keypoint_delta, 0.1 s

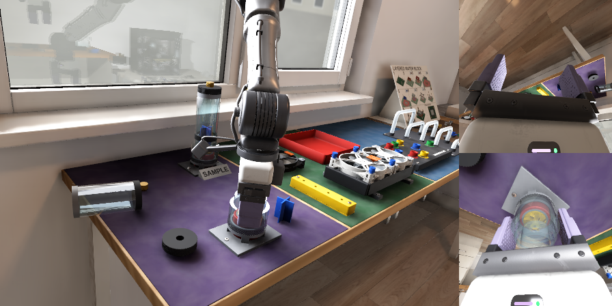R 67 302 525, 0 100 0, 7 0 100, 71. L 365 77 195, 0 100 0, -100 0 10, 94. Base. Camera 360, 4 36 93, 99 -10 0

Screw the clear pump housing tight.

R499500501488500507512500492 L499500500500500501500501501 B500500500
